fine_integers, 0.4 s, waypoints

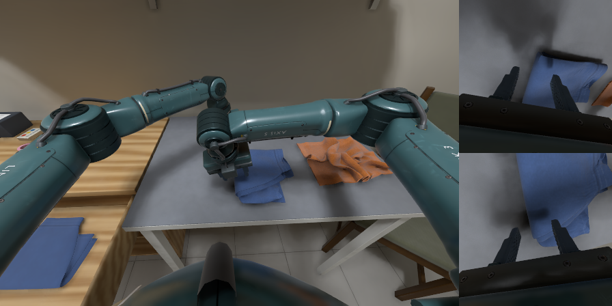R 427 -38 247, 28 -24 -93, 0 -97 25, 53. L 571 -33 243, 1 -25 -97, 0 -97 25, 54. Base. Head -3 41. Camera 113 -5 606, 75 -4 -66, -5 -100 0
42661,-3781,24727,28646,530,4050,5328,57101,-3336,24345,28916,38,69,5377,0,0,0,-521,7217

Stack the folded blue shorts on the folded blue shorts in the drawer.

43365,-4534,22140,28560,447,4010,5327,56568,-5346,21954,28951,-87,124,5377,-23,-6,1,-514,7218
